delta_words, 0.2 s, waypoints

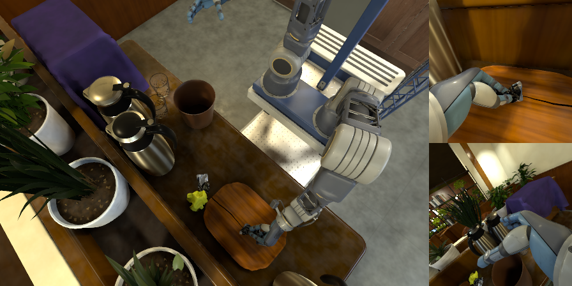R -45 473 622, -14 15 -98, -99 2 14, 81, tips 13 -10 103, 18 89 104, 3 90 105, -11 90 102. L 107 858 -1, -73 67 13, 17 1 98, 0, tips 13 -28 105, 14 -42 105, 5 -37 62, -8 -34 55. Camera 877, -3 92 38, 100 3 0

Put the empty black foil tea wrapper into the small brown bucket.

R right 0 L right 0 open 1t500492499i500504499m500500500r500500500
